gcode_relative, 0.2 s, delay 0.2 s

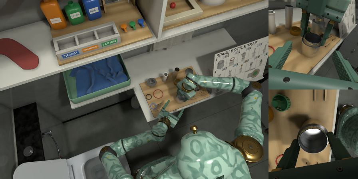R 471 -229 877, 1 0 -100, -97 -23 -1, 57. L 417 -149 903, 55 -80 -23, -82 -57 -1, 84. Base. Camera 163 199 1898, 41 -14 -90, -35 -94 -1

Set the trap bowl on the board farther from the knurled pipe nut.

T1 G91 G1 X0.6 Y-0.2 Z0.4 A0.0 B0.0 C0.0 S70.2
